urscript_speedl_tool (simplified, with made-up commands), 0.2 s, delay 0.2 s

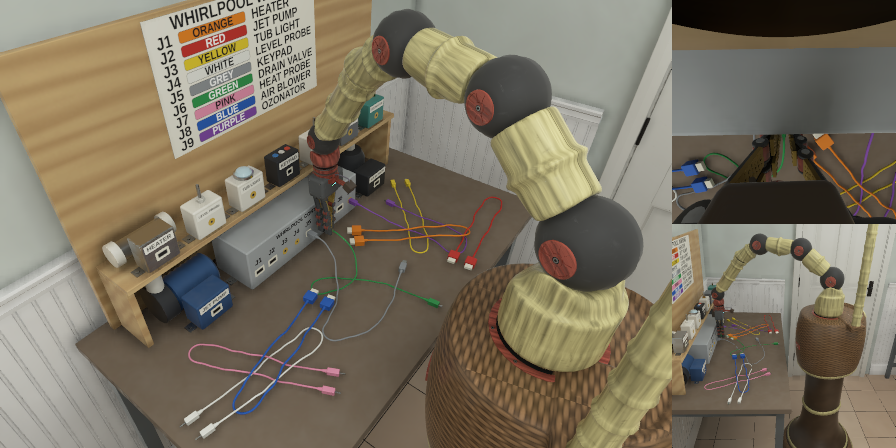R -29 876 1051, 1 100 -1, 60 0 80, 12. Base. Camera 1777, 0 64 77, 100 1 0

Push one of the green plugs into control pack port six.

speedl(in_tool([0.013, 0.003, 0.002, 0.00, 0.00, 0.00]), a=5)
rq_move(255)
set_base([0.000, 0.000, 0.00])
